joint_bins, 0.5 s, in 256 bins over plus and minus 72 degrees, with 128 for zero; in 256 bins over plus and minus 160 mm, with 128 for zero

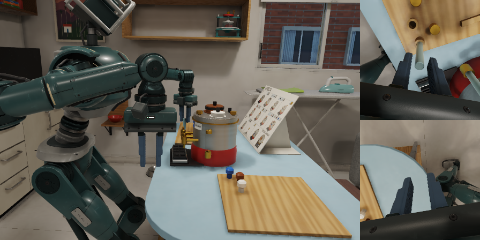R joints 112 104 -99 122 -89 104 -75, 279 -464 191, -1 -1 -100, -100 -6 1, 24. L joints 81 58 -84 120 85 -91 -67, 391 230 122, 0 0 -100, 79 -62 0, 26. Torso joints 338. Base. Camera 325 -1038 428, 3 97 -24, 100 -3 2

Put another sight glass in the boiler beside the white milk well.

128 128 128 128 128 128 128 55 128 128 128 128 128 128 128 23 128 128 128 128
